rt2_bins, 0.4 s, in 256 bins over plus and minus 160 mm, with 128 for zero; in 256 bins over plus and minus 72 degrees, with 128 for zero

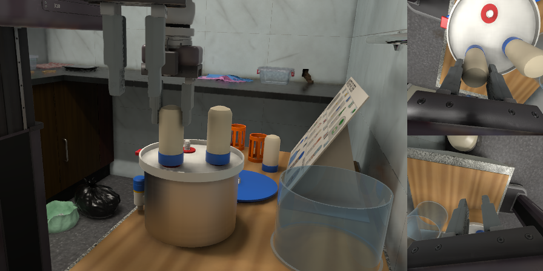R 469 -387 329, 0 -1 -100, -94 -33 0, 26. L 406 -136 236, 0 0 -100, 99 14 0, 43. Base. Camera 636 -704 375, -28 92 -27, 95 30 4

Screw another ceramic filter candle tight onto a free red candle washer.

0 128 128 128 128 128 128 186 128 128 128 128 128 48 152 128 128 128
